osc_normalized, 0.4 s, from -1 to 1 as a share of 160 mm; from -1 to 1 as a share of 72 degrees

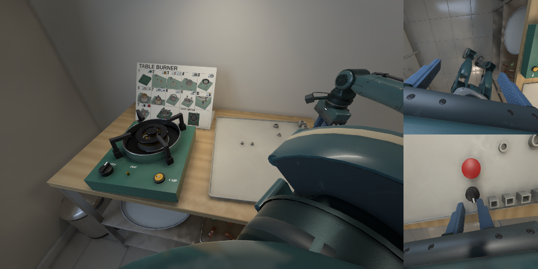R 145 -703 957, 1 0 -100, 70 -72 1, 24. L 309 251 1210, 0 0 -100, 34 -94 0, 110. Base. Head -41 40. Camera 93 -56 1333, 58 -50 -64, -65 -76 0

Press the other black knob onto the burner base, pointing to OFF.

[-0.032, -0.056, -0.176, 0.002, -0.002, 0.020, 0.57, 0.000, 0.000, 0.000, 0.000, 0.000, 0.000, -1.00, 0.000, 0.000, 0.000, 0.000, 0.000]
